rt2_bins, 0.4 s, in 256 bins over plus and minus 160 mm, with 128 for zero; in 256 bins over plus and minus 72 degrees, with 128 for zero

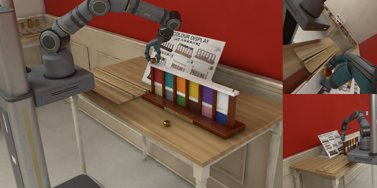R 423 -215 968, 0 0 -100, -17 99 0, 36, tips 12 15 105, 20 64 106, 5 64 106. Base. Camera -530 -1346 1461, 56 72 -41, 78 -63 -5

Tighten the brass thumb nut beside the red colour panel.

0 128 128 128 128 128 128 154 128 131 128 128 124 128 128 126 128 128 128 128
